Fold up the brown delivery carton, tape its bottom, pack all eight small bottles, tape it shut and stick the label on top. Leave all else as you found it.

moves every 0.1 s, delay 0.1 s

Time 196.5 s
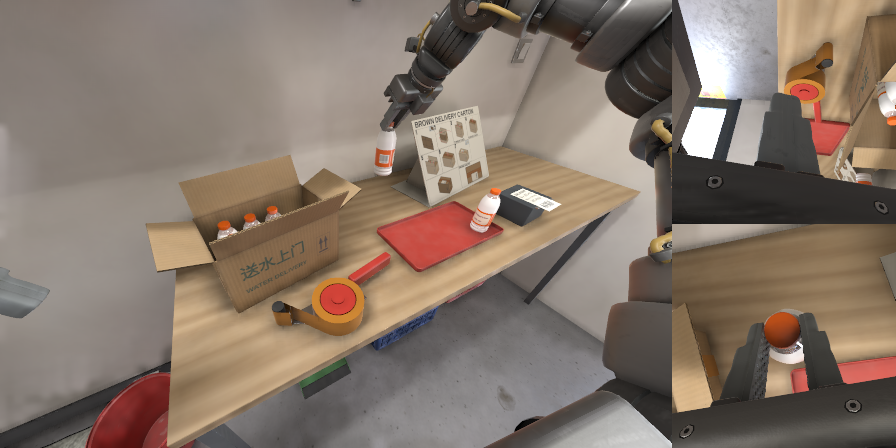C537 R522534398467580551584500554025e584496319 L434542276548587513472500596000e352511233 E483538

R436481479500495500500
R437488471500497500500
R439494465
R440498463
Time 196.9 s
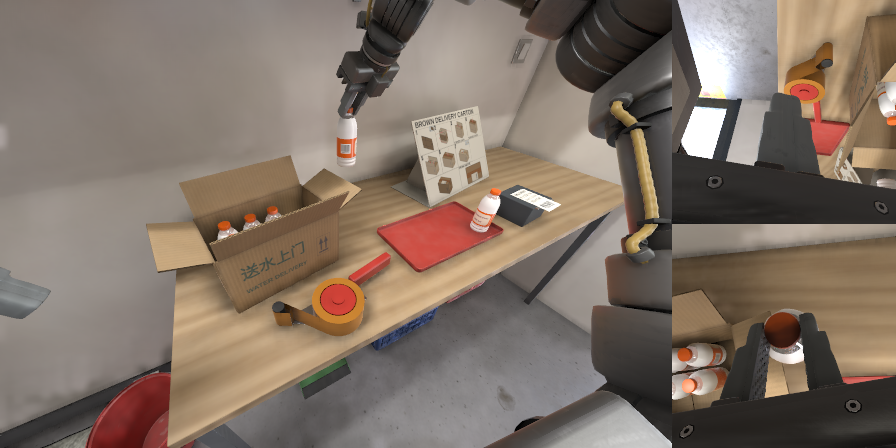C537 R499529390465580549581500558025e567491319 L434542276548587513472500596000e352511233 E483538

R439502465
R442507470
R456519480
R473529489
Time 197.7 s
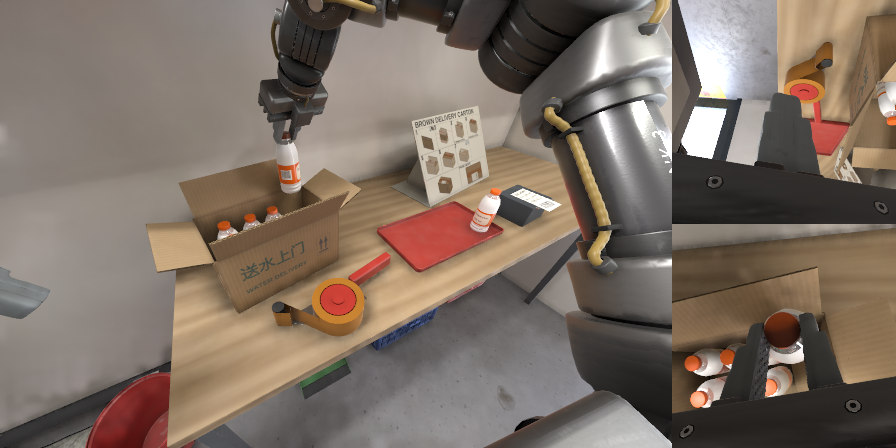C537 R471538376464580549581500559025e552493320 L434542276548587513472500596000e352511233 E483538

hold
hold
R500516501e503504504
R500533500
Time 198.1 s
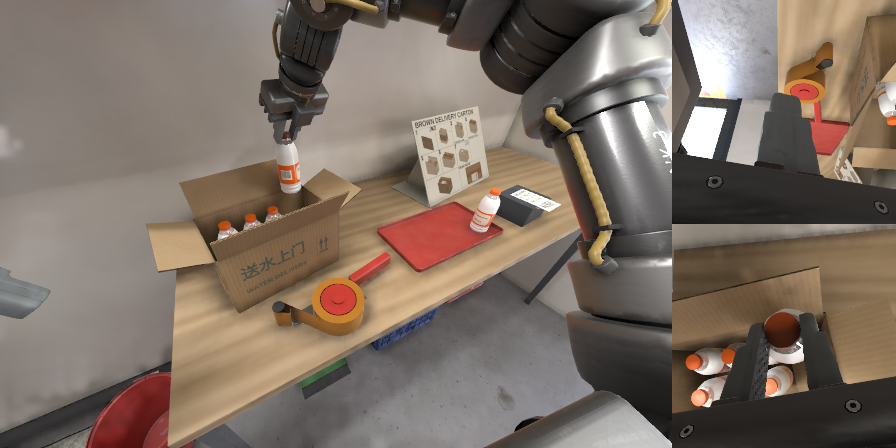C537 R471539376464580549581500559025e552493321 L434542276548587513472500596000e352511233 E483538

R500544500
R500545500
R500547500
R501549499
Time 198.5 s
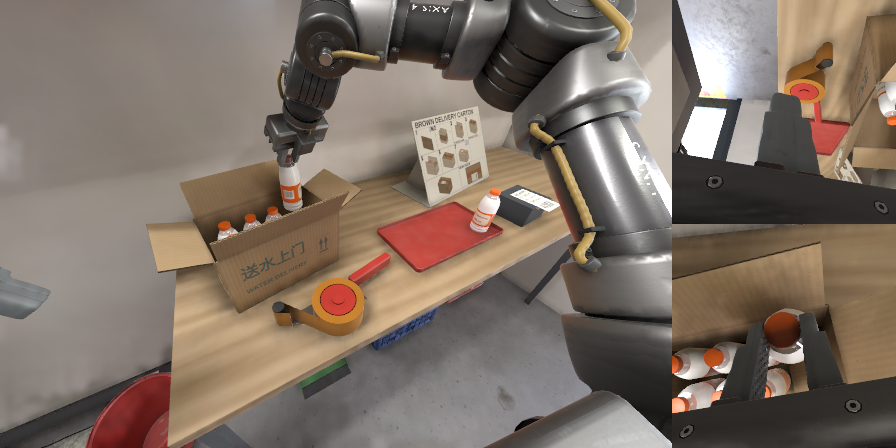C537 R470556376464580549581500559025e554502327 L434542276548587513472500596000e352511233 E483538

R500550499
R500548499
R500538500
R501526499500500500522e499511505
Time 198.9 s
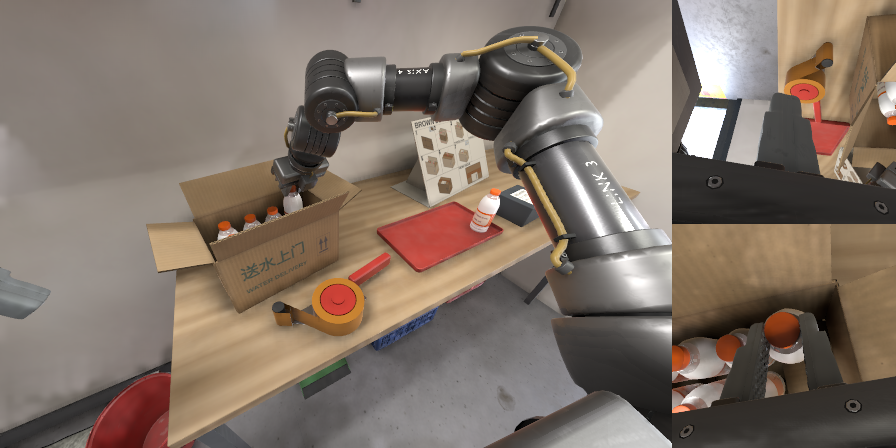C537 R470577376464580549581500559025e555512333 L434542276548587513472500596000e352511233 E483538

R501512499e499503501
Re499501500
hold
hold
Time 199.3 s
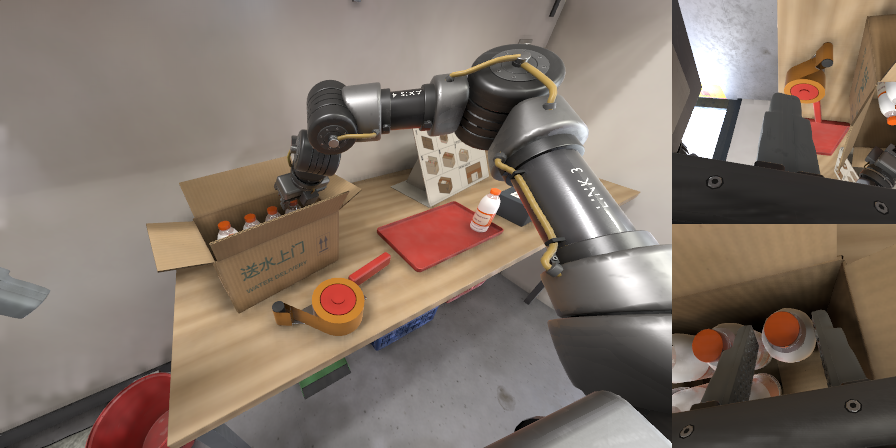C537 R470580376464580549581500559047e554513334 L434542276548587514472500596000e352511233 E483538

hold
R500480500500500500509
R501459501
R504440502
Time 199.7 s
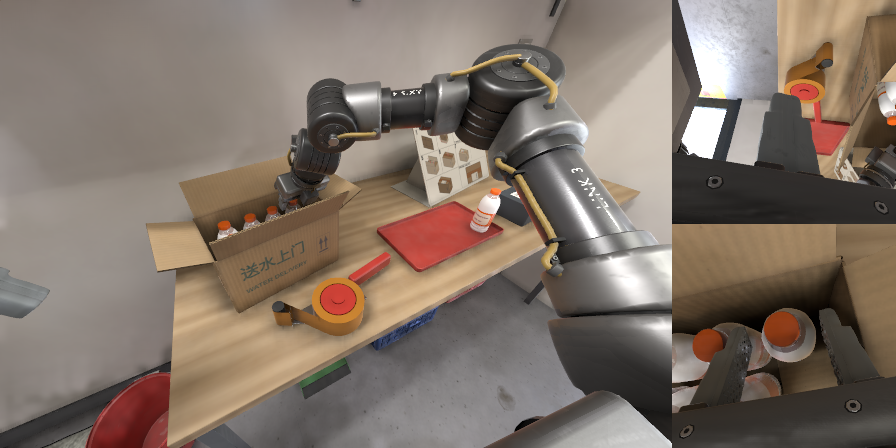C537 R470575376464580549581500559056e555509331 L434542276548587513472501596000e352511233 E483538

R509436505
R523442516
R538455527
R552475537500501500500e534494495
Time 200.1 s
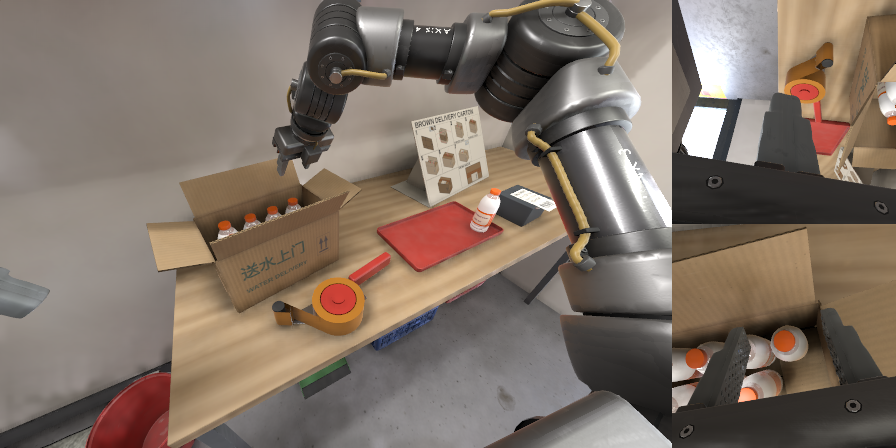C537 R477552380464580549581500559056e561500327 L434542276548586514472500596000e352511234 E483538

R562490541e539502499
R570501536499503500500e545507499
R574504526499505500500
R577504513499507499500
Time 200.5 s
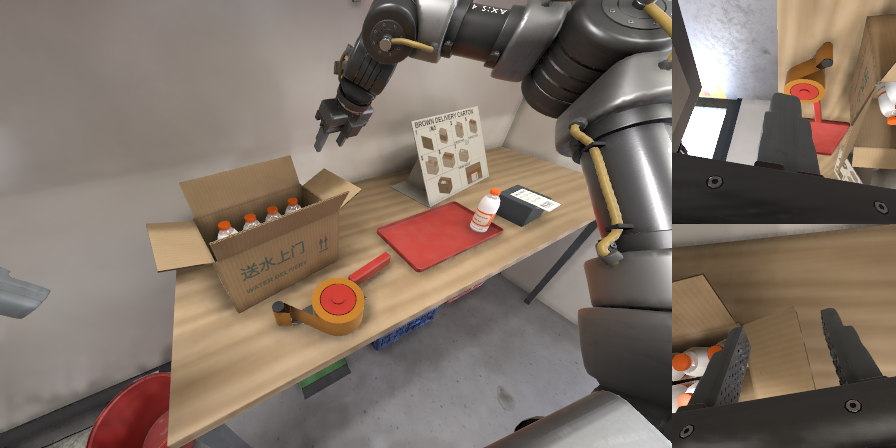C537 R502548394466580549583501556056e578502325 L434542276548587513472500596000e352511233 E483538

R579505502498508499500
R580506497498510499500
R580507495498510499500
R579509495497510498500e547510479
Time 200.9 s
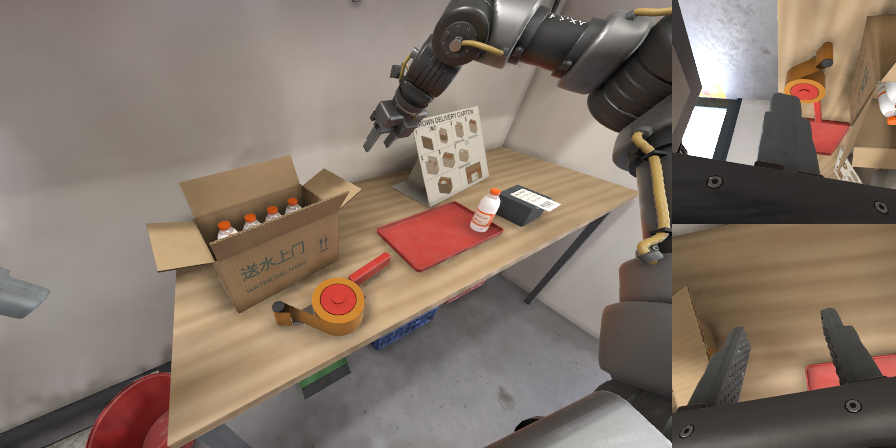C537 R533550395472581551589501546056e600506319 L434542276548587513472500596000e352511233 E483538

R576511495497510498500e542511479
R573514496497509498500e538510478
R571517496497509499500e536512477
R569520496498509499500e533515479
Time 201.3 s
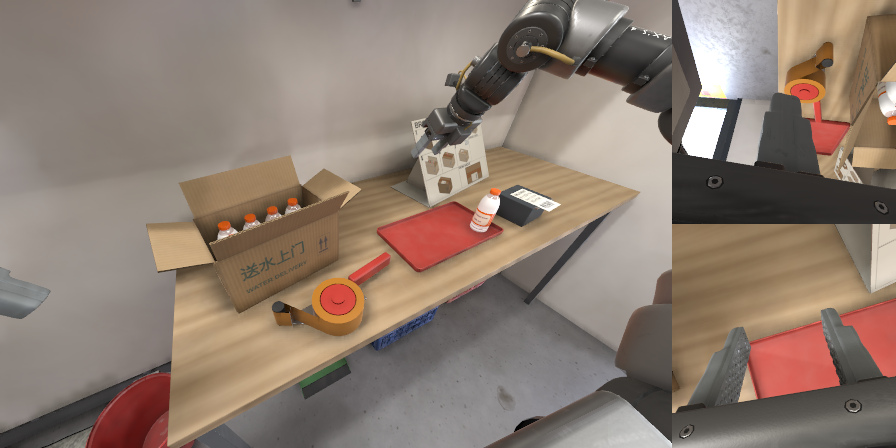C537 R567556393481584551594501533056e616511310 L434542276548587513472500596000e352511233 E483538

R567521495498509499500
R567521495498508499500
R567522496498508499500
R567522496498509499500
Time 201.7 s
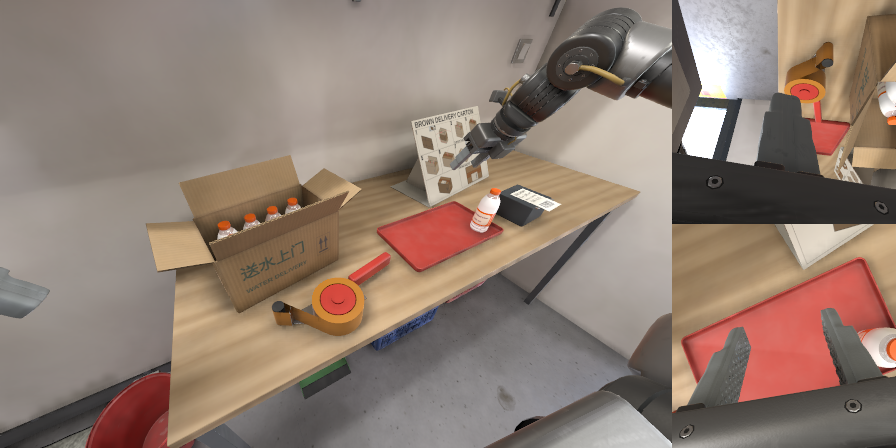C537 R591564391486585551597501524056e628519303 L434542276548587513472500596000e352511233 E483538

R562520496498508498500
R541513497498505499500
R516505499499503499500
R501500500500501499500
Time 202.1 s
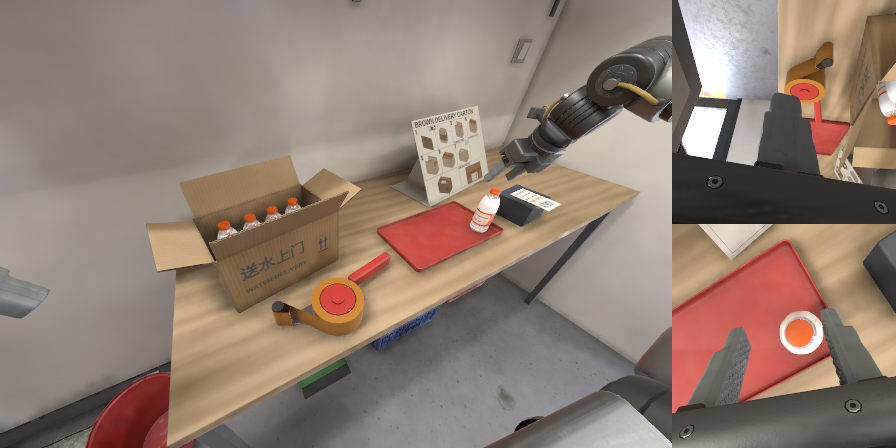C537 R611571390491587549599501515056e633525299 L434542276548587513472500596000e352511233 E483538

R498499500
hold
hold
R501513499e504504497
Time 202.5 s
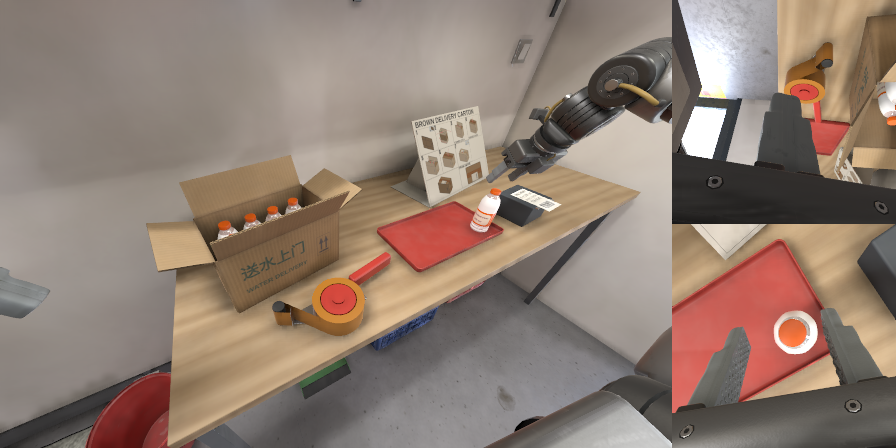C537 R611570390493587549599500514056e633525300 L434542276548587513472500596000e352511233 E483538

R502525498
R502529498
R501524499500500500460
R500514500500500500460
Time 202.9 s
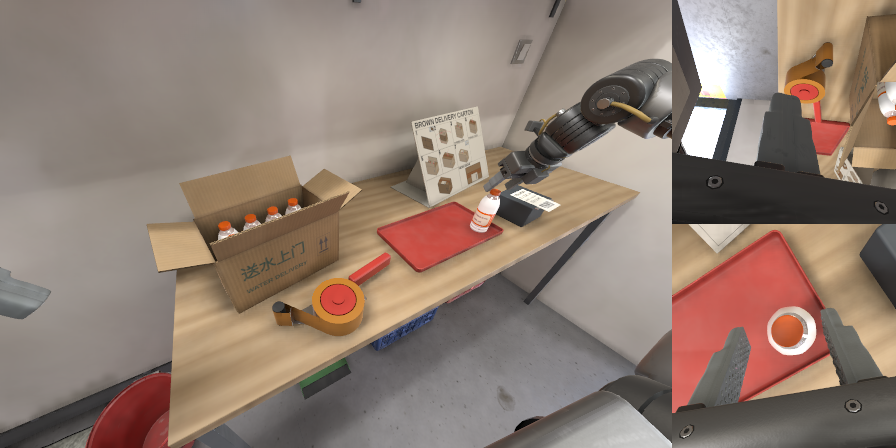C537 R612580389493587549599500514056e635530298 L434542276548587514472500596000e352511233 E483538

R499505500500500500460
R499500500501500500460
R500499500500500500465
hold
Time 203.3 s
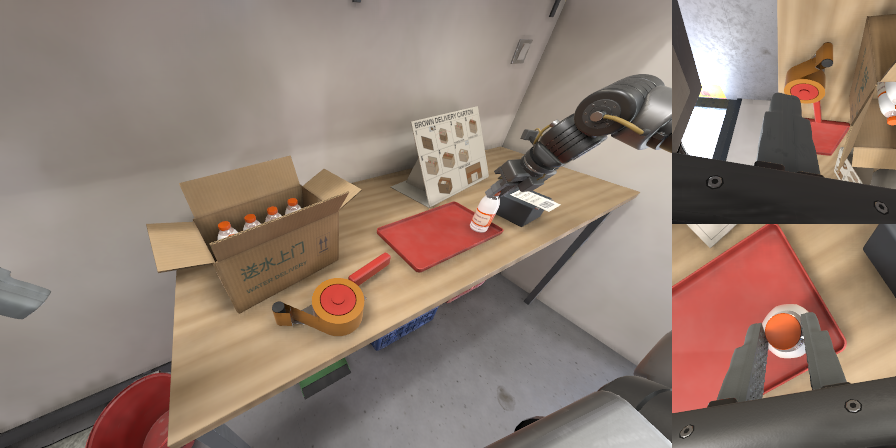C537 R612582389493586550599500514025e636531298 L434542276548587514472500596000e352511233 E483538

R500497500
R497485499
R491471500501499500500
R471463501501496500500
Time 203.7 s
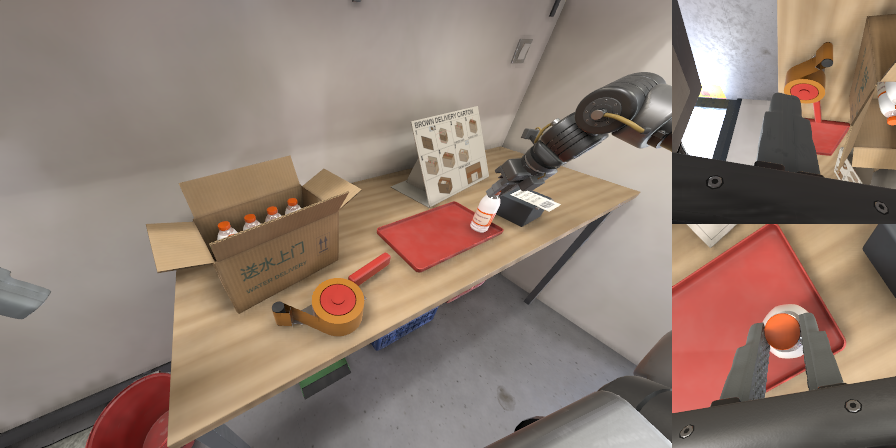C537 R611579389493587549599500514025e634528299 L434542276548587513472500596000e352511233 E483538

R451463501500493500500e480472512
R438466502500491500500e475469514
R435467502500490500500e472469515
R435468501500490500500e469471516
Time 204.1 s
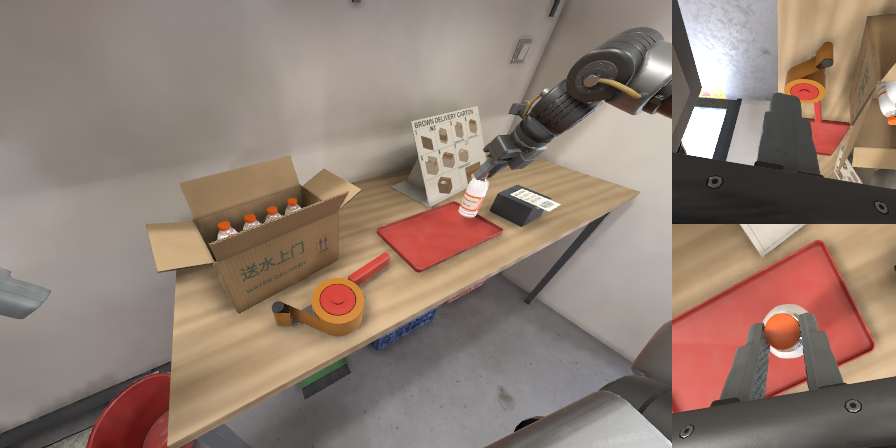C537 R592565390488587548597500524025e625516304 L434542276548587513472500596000e352511233 E483538

R435468501500491500500e466472516
R434468502501491500500e463472515
R434468502501490500500e460473514
R433468501500490500500e456473513
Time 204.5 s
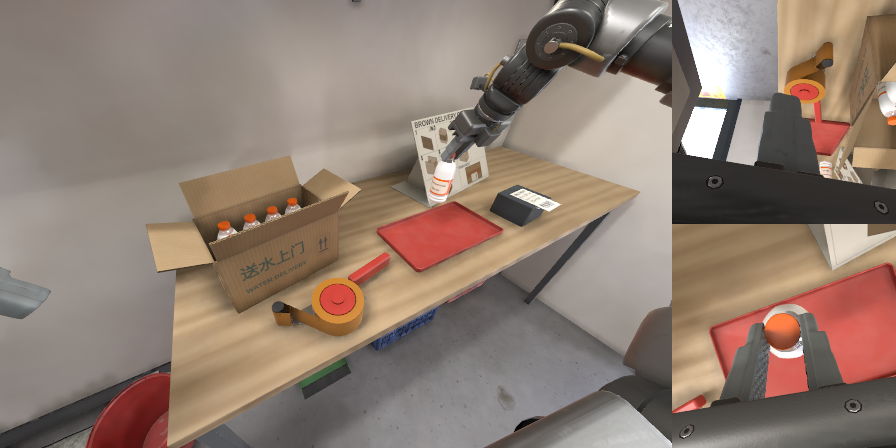C537 R562551391481586546592500538025e610505311 L434542276548587513472500596000e352511233 E483538

R433468501500490500500e452469508
R433467501500490500500e448469506
R434466501501491500500e446473505
R433468498501491501500e445479505
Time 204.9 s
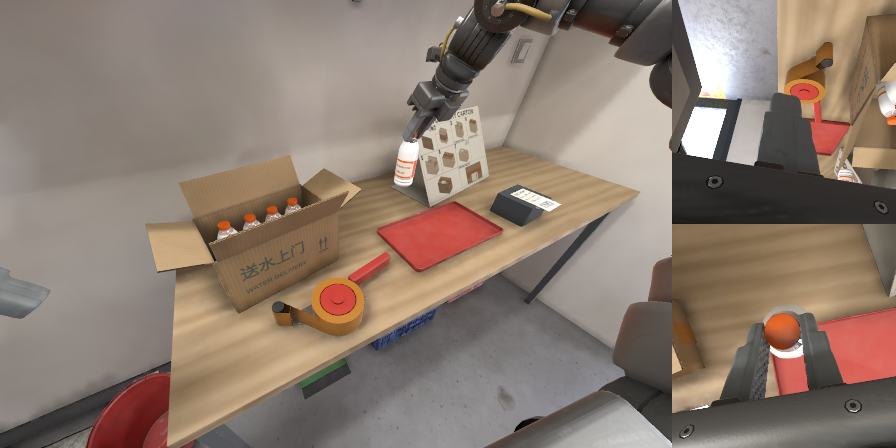C537 R539540392476587543587500549025e590493314 L434542276548587513472500596000e352511233 E483538

R432471494501492501500e446482502
R433479483500494500500e453485499
R435486472500496500500e462487496
R439493462
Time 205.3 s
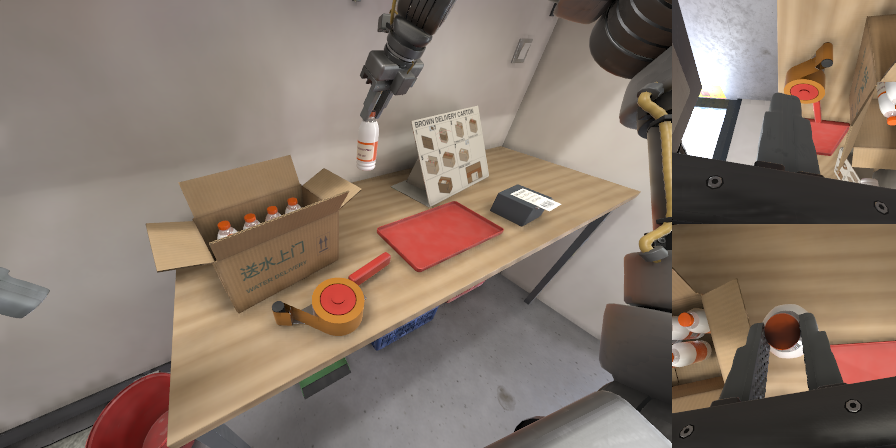C537 R512530388471587541582500557025e570487314 L434542276548587513472500596000e352511233 E483538

R441497457e473487490
R444501456e472486487
R447506458e472490489
R460519468e482500499
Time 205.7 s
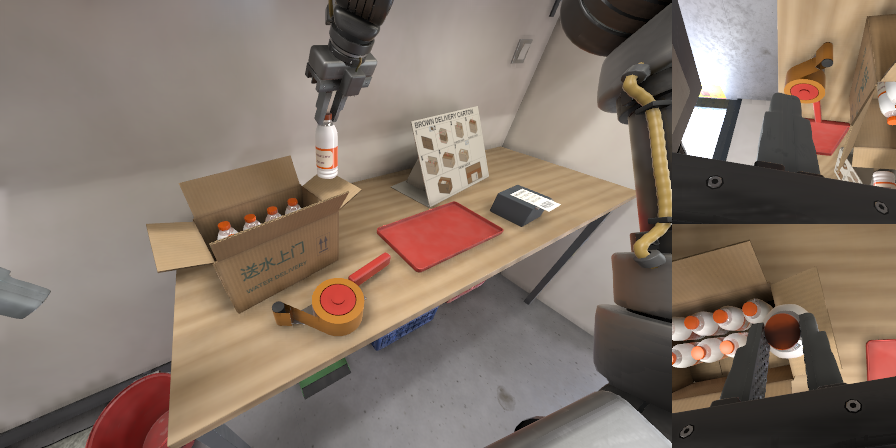C537 R488529371471587541581500558025e559482311 L434542276548587513472500596000e352511233 E483538

R475529480
R491524492
R499510498
hold
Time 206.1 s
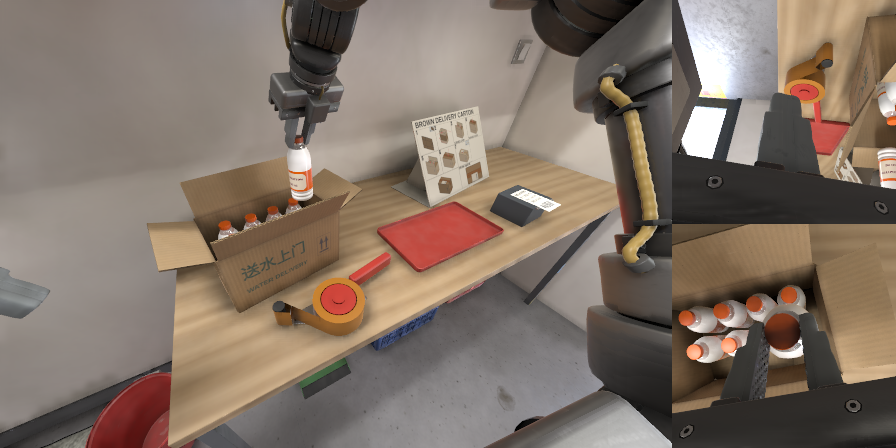C537 R479538364471587541581501558025e557484313 L434542276548587513472501596000e352511233 E483538

hold
hold
hold
hold
